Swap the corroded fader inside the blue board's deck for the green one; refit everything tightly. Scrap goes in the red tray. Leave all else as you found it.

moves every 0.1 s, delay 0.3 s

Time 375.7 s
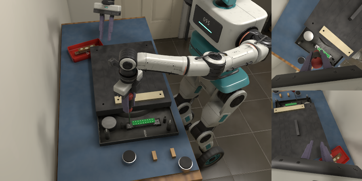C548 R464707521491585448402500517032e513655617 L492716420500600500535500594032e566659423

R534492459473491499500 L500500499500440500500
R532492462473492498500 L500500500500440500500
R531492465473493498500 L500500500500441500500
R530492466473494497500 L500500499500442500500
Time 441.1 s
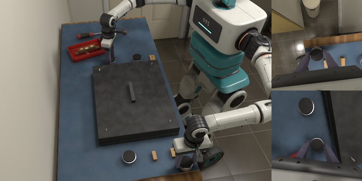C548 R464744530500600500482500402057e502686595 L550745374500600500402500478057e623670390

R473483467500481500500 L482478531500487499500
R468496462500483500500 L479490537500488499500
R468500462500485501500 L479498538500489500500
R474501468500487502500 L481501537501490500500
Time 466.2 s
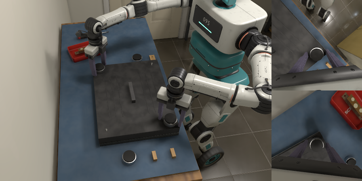C548 R452736499500600500547500588080e503679554 L537736418500600500591500459080e608668393

R511476498500476500500 L505476486500475500500
R521488496500458500500 L509489475500457500500
R525496496500450500500 L511496470500448500500
R525498496500448500500 L511498470500446500500
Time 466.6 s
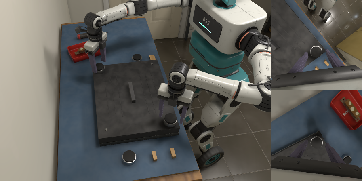C548 R454727499500600500532500595080e502675555 L538727415500600500597500475080e610664393

R525498496500448499500 L511499470500446500500e517499497
R525498496500448499500e498497509 L511499469500447500500e515498498
R525499496500448500500e499495508 L511498469500446500500e514498499
R525499496500448500500 L512498470500446500500
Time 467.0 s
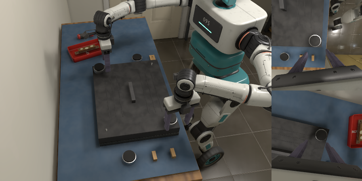C548 R465726497500600500457500590080e501676561 L543726402500600500586500552080e617665391

R525498496500449499500e498492507 L512499470499447500500
R525497495500449499500e499491504 L511499470499447500500
R525498495500448499500e499496503 L511498470500446500500
R525499496500448499500 L511498469500446500500
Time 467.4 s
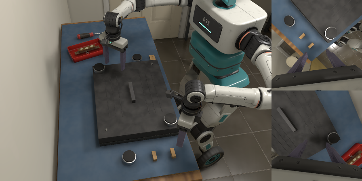C548 R476725495500600500406500534084e500674565 L548725389500600500522500598084e623664391

R525498496500448499500 L511499469500446499500
R525498496500448500500e500493501 L511499470500447499500e502501500
R525498495500448500500e500489500 L511499470499447500500e504500500
R525498496500448499500e500493498 L512498470499446500500e504500500
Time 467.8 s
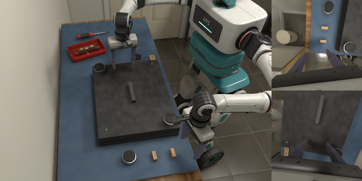C548 R487724494500600500409500458084e500673566 L553725375500600501444499583084e626665390

R525498495500448499500 L512498470499446500500e502499500
R524499496500449499500 L511499470499447499500
R524498496500451500500 L510499470500447500500
R521498497500456500500 L511498470500447500500
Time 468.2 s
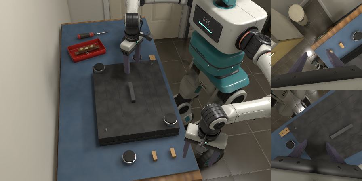C548 R497724492500600500466500406084e500670565 L558724362500600501401500517084e627665390

R515499498501469500500 L511498472499450500500
R509500498501482499500 L509499475499456499500
R504500499500491499500 L506500483499469499500
L503500490499482500500
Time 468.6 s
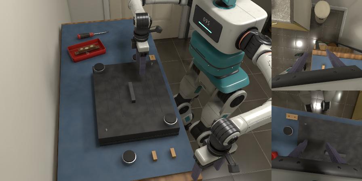C548 R506723490499600500527500404084e500670564 L563723349500600501418500442084e625665390

L501499496499492500500
L501499499500498500500
L500500500
hold
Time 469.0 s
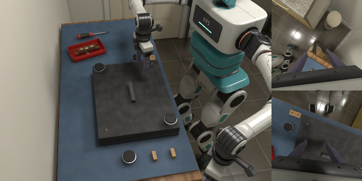C548 R507723490500600500535500406084e500670563 L564723344500600500442500419084e623665390

B500500499
B500500492
B500500478
B500500461
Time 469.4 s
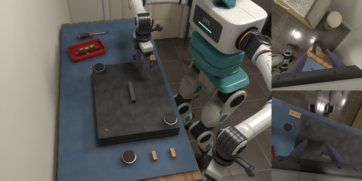C548 R507723490500600500535500406084e500670563 L564723344500600500441500419084e623665390

L498499501 B500500447
R499500501 L498499501 B500500438
R500500501 L498500501 B500500433
B500500431
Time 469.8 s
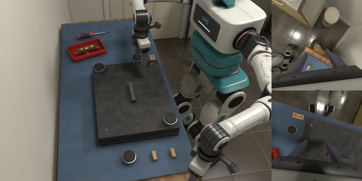C548 R504723501500600500525500403084e505670575 L545723351500600500433500426084e608665390

B500500433
B500500440
B500500451
L501500499 B500500464
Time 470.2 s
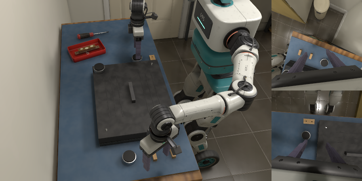C548 R501723525500600500504500400084e517670597 L510723369500600500419500441084e580664395

L501500498 B500500480
R500500499 L501500498
L502500498
R500500499
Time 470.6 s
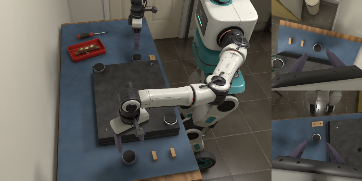C548 R501723538500600500493500400084e525670607 L492723382501600500413500451084e565664400

hold
hold
hold
hold
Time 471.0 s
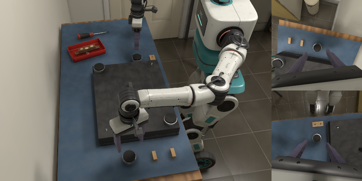C548 R501723537500600500493500400084e525670607 L493723381500600500413500450084e566665399

R500516500 L499516500
R500533500 L499532500
R500539500 L498539500500501500500
R500534500 L498535500
R500522500 L500522500
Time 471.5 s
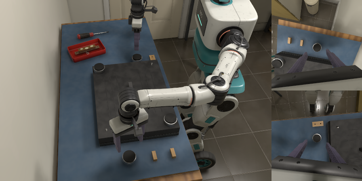C548 R501728537500600500493500400084e525674608 L493727381500600500413500451084e566667399

R500508500 L500508500
R500501500 L500501500
hold
hold
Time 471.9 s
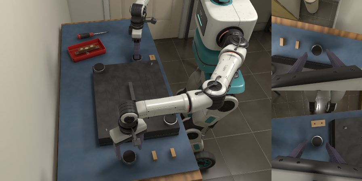C548 R501740537500600500493500400084e526679608 L492740381500600500413500451084e565670399

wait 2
R500511500 L500511499
R500522499 L501523498
R500526499 L500527498
R500522499 L500522499
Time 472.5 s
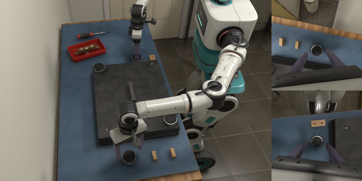C548 R501740537500600500493500400084e526680608 L492740381500600500413500451084e565671399

R500514500 L500513501
hold
hold
R500500500500500501464 L500500500500500500464
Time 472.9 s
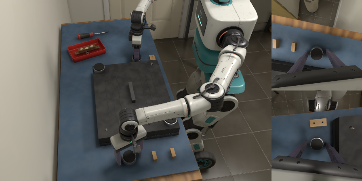C548 R501750537500600500493500400084e526684608 L493750380500600500413500451084e565674399

hold
R500501500500500500500
hold
hold
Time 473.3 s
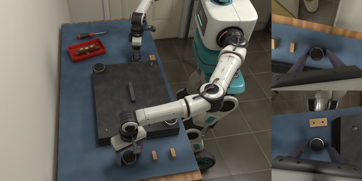C548 R501751537500600500493500400081e526684608 L493751381500600500413500451084e565674399

hold
hold
hold
hold
